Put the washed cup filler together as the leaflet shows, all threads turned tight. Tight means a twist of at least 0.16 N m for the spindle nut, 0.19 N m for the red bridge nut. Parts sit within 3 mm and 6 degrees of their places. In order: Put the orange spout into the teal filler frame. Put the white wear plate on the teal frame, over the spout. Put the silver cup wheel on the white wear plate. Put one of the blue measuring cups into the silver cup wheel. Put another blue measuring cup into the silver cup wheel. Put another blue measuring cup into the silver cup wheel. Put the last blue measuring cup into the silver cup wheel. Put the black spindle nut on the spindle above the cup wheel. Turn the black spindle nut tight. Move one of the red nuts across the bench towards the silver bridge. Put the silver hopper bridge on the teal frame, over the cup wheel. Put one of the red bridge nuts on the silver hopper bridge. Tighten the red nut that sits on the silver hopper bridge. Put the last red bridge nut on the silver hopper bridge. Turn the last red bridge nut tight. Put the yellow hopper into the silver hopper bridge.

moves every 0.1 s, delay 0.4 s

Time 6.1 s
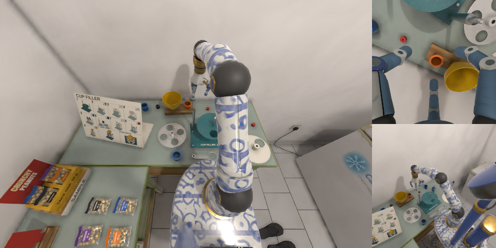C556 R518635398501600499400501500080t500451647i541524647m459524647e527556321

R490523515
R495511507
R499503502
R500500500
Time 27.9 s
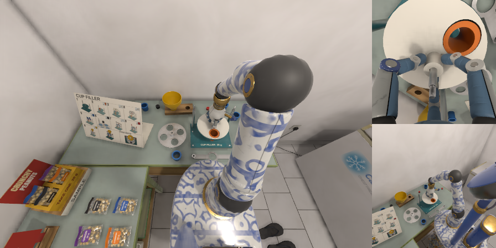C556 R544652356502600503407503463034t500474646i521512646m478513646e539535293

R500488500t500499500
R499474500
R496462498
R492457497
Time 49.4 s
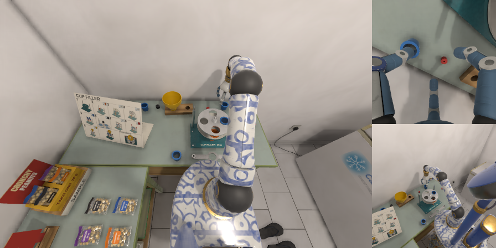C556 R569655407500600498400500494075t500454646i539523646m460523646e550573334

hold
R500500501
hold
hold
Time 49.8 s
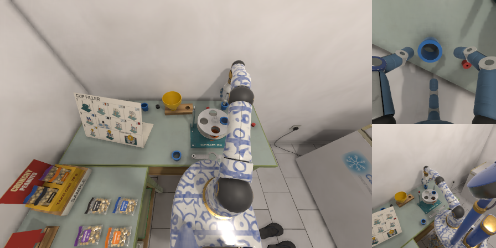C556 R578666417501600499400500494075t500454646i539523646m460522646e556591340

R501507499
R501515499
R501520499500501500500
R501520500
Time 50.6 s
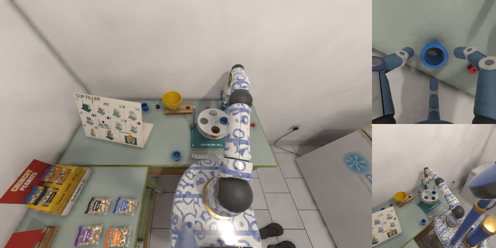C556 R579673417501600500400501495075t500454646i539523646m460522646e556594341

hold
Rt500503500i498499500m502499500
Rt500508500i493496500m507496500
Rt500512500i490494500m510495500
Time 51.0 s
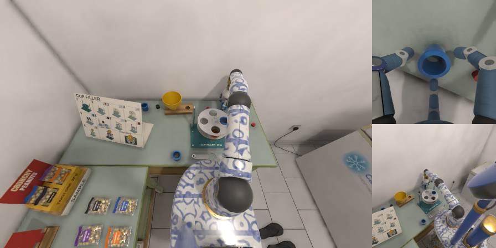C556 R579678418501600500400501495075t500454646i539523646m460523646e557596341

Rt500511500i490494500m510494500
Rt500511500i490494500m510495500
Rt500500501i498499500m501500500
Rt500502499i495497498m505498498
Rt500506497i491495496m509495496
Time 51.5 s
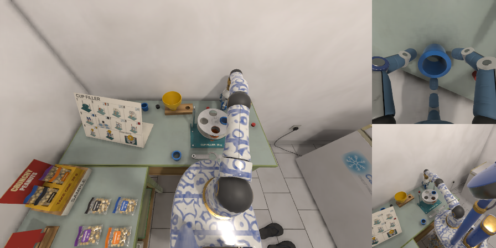C556 R579678418501600500400501495059t500463646i533519647m467519646e557596341

Rt500508497i489494496m511494497
Rm509494498
Ri490495497
Rm509494497
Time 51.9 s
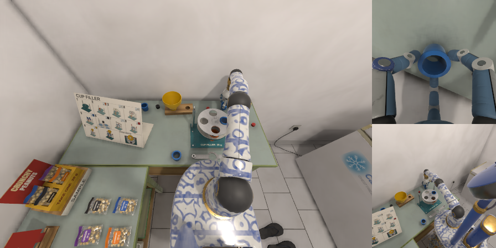C556 R579678418501600500400501495053t500466647i530517647m470517646e557596341

hold
R500498499
R499491498
R497482496
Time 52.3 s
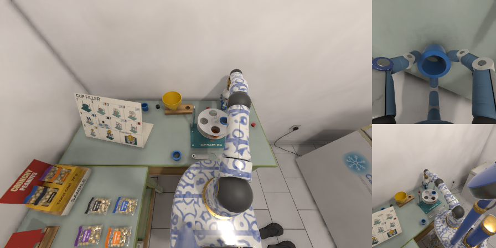C556 R579678418501600500400501495052t500467646i529517646m470517646e557596341

R491472488500501500500
R485462480500502500500e485448485
R481456474500504500500e481445480
R479455472499505500500
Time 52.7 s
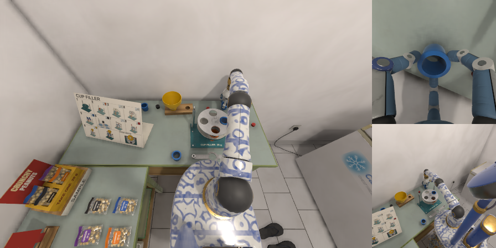C556 R578674417501600500400501495051t500467646i529517646m470517646e556592340

R479455470499506500500
R478456469499507500500
R476457467499507501500
R475460465499507501500
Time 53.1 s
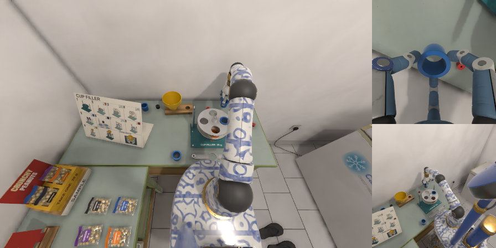C556 R572659408501600501400501499051t500467646i529517646m470517646e549569332

R474466463499507500500
R472474461498507500500
R472488462498505500500
R475502465499503500500
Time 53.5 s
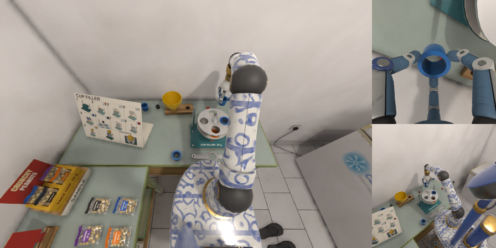C556 R560638393500600501401500511051t500467646i529517646m470517646e542550316

R480508472
R485507479
R492504489
Ri491494497m510495497
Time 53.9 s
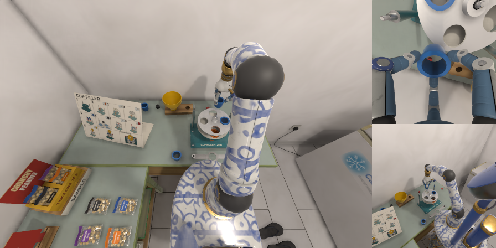C556 R549631378501600501402501518051t500467646i529517646m470517646e537539301

hold
hold
R500503500
R501507501
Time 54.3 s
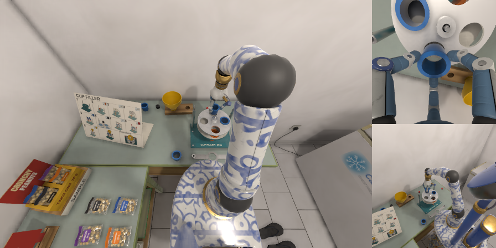C556 R544634371501600500402500519051t500467646i529517646m470517646e536537297

R501509501
R500508500
hold
R500501500
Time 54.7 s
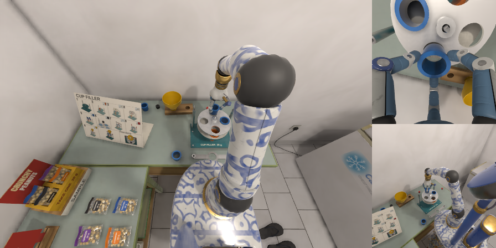C556 R544635371500600500402500519051t500467646i529516646m470517646e536537298

hold
hold
R500507500
R500515500
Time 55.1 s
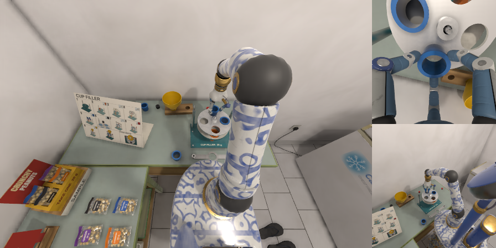C556 R544638371500600500402500519051t500467646i529516646m470517646e536538299

R501515500
R501511500t500505499i493496498m507496498
R500506499t500502500i498499500m502498500
Rt500499500i501500500m499500500
Rt500499500i501501500m499501500
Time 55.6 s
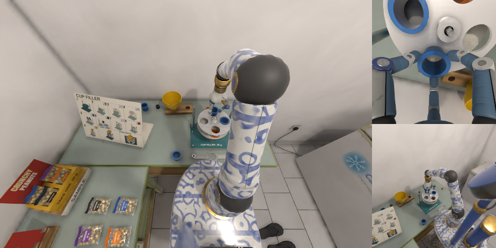C556 R544642371501600500402500519051t500467646i529516646m470517646e536539301

Rt500498500i502501500m499501500
Rt500498500i502501500m498501500
Rt500495500i505503500m495503500
Rt500495500
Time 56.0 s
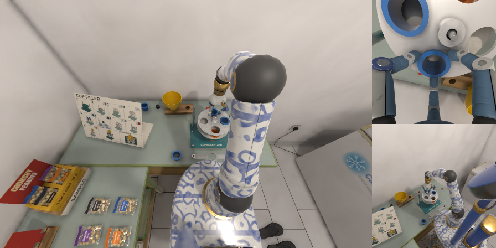C556 R544644371500600500402500519055t500465646i531517646m469518646e536539301

Rt500496500
Ri502502500
Rt500499500
Rt500499500
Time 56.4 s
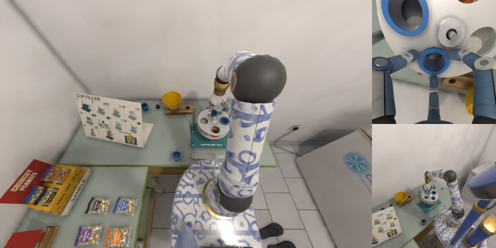C556 R544644371500600500402500519063t500461646i535519646m465520646e536539301

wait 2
R499489499
R497477497t500497500i502502500m497502500
R489469488500501500500t500496500i504502500m496502500
R479466478i503502500
R469474468
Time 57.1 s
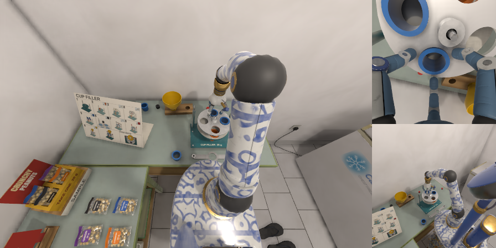C556 R544644371500600500402500519067t500458646i536521646m464521646e536539300

R463485463499501500500m499501500
R461500460
R461513459499501500500
R462523461499502500500
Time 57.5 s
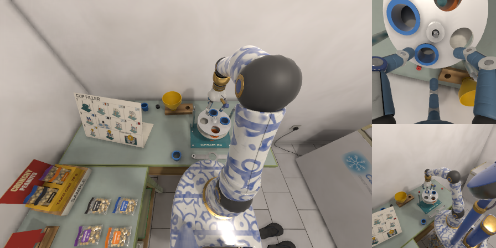C556 R535630362500600501402500520075t500455646i539523646m461522646e535533287

R464529464
R466533465499501501500
R467535466500502501500
R468536467
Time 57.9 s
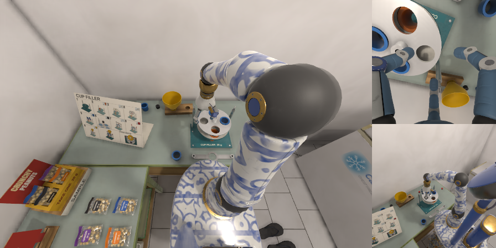C556 R520632347501600501402501522075t500455646i539523646m460523646e534530276

R469536467499501500500
R470535469
R471533471500501501500
R477526477e478507509
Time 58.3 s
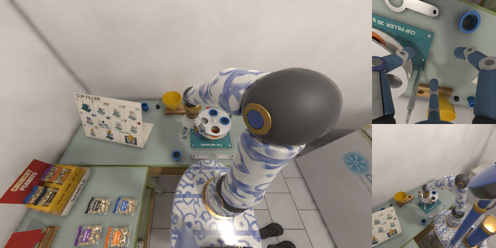C556 R505647332501600501403501524075t500455646i539523646m460523646e530531277

R485518483
R492509491
hold
hold
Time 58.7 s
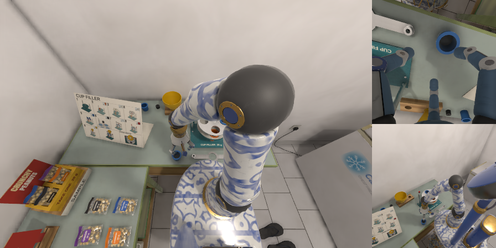C556 R492663318501600500403501526075t500455646i539523646m460523646e521534282

hold
R499507501
R498514502
R497518503
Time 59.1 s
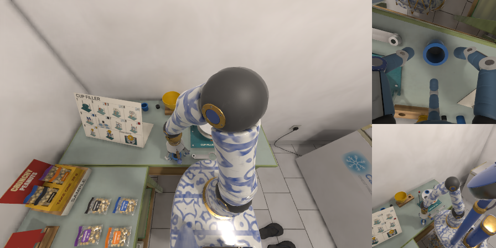C556 R488666315501600500403500526075t500455646i539523646m460523646e518534283

R498519502
R499517501
R500514500
R500508500
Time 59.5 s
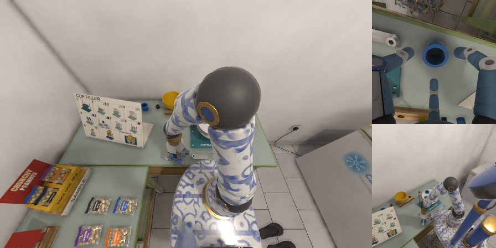C556 R488670316501600500403501526075t500455646i539523646m460523646e515537287

hold
hold
Rt500503500i498499500m502499500
Rt500508500i493496500m507496500
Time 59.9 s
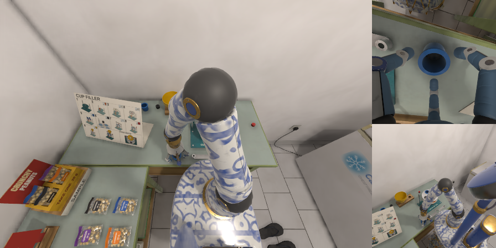C556 R488677316501600500403501526075t500455646i539523646m460523646e510540292

Rt500512500i490494500m510494500
Rt500512500i490494500m510494500
Rt500512500i490494500m510494500
Rt500501500i499499500m501499500
Rt500502498i495497498m505497498
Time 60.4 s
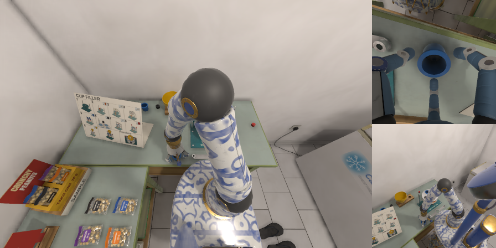C556 R487677316500600500403500525067t500459646i536521646m464521646e510540292

Rt500506497i490494496m509495496
Rt500508497i489494496m511494496
Rm510495497
hold
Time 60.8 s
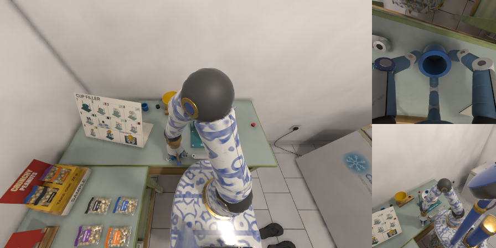C556 R487677316500600500403500525053t500466647i530518647m469518647e510540292

hold
R501491501
R504481504
R510471510500502500500
R516463517500504500500
R522458521500507500500
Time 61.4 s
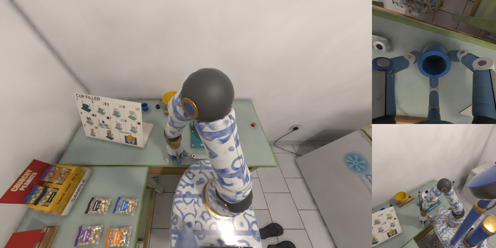C556 R488677316501600500403500525051t500467646i529517646m470517646e512539291

R525456524500511500500
R526456526500513499500
R526456527499514499500
R527458528500515500500
